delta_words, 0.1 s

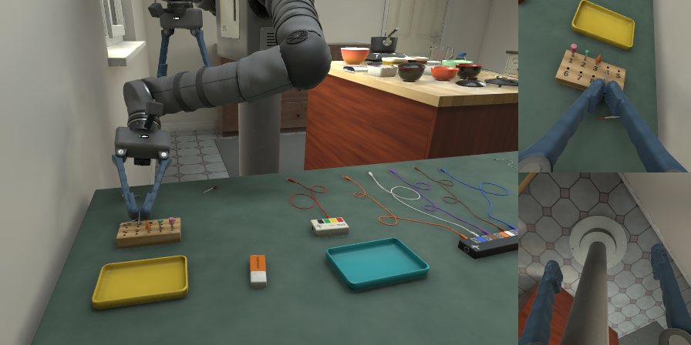R -195 125 960, 0 100 0, -96 0 27, 124. L -207 300 542, 11 63 -77, -95 -16 -27, 2. Camera 336, 0 39 92, 100 -1 0

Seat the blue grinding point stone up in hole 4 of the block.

R right 0 L right 1 up 9 near 14 tipaway 15 ccw 9 tipleft 18 close 2
